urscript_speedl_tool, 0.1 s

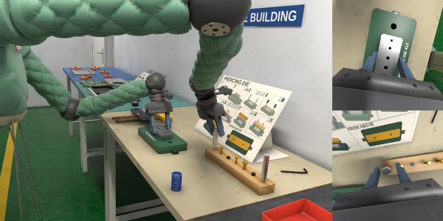R 205 348 1032, 36 91 19, 47 0 -88, 45. L -5 403 1176, 16 92 -35, -91 0 -41, 56. Base. Camera 1315, 1 26 97, 100 -4 0

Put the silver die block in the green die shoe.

speedl(in_tool([0.000, 0.000, 0.000, 0.00, 0.00, 0.00]), a=5) # right
rq_move(151) # right
speedl(in_tool([-0.007, -0.001, 0.017, 0.00, 0.00, 0.00]), a=5) # left
rq_move(149) # left
set_base([0.000, 0.000, 0.00])
